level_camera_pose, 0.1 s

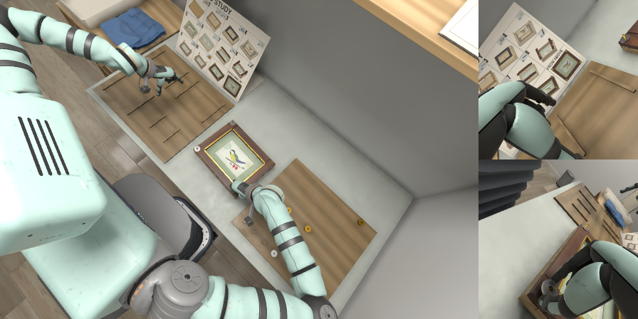R 62 812 175, 0 100 0, -72 0 69, 10, tips 12 23 104, 12 55 105, 6 36 61. L -197 711 546, 0 100 0, -80 0 -60, 60, tips 13 10 103, 13 -89 104, 5 -36 62. Base. Camera 871, 8 93 35, 100 -8 0
R515703294500600500428500569010t500500500i500500500m500500500 L451678387500600500420500440060t500500500i500500500m500500500 B500500500

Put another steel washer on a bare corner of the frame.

R515703294500600500428500569008t500501499i500497500 L451678386500600500420500440061t501500500
